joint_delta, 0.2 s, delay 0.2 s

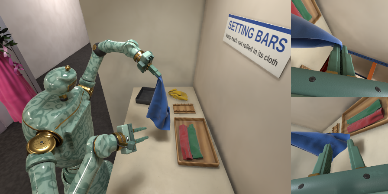R joints 77 57 -35 124 94 -70 -91, 558 -174 284, 69 62 -38, 21 -67 -72, 30. L joints 168 21 -133 81 -47 42 74, 626 70 450, 69 -49 -53, 33 -44 83, 2. Torso joints 227. Base. Camera 614 -609 786, -7 82 -57, 100 5 -5

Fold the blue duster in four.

R501499500497503499499500 L500500500500500501500501 B500500500
